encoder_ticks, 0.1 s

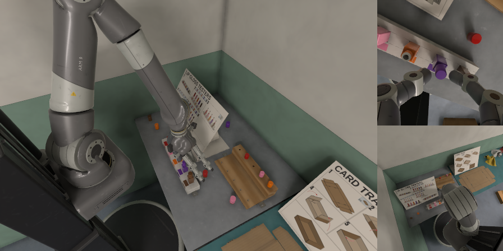R joints -27 25 -46 145 36 25 23, 360 -104 110, 0 -6 -100, 9 -99 6, 28, tips 0 -26 176, 30 121 161, 0 25 178, -30 122 159. Torso joints 807. Base. Camera 47 -483 831, 47 51 -72, 71 -70 -3
1735,2330,1525,3695,2455,2330,2309,28,0,-26,176,30,121,161,0,25,178,-30,122,159,807,0,0,2048

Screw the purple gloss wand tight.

1846,2287,1634,3708,2393,2275,2069,28,0,-26,175,30,124,157,0,24,178,-30,124,157,807,0,0,2048
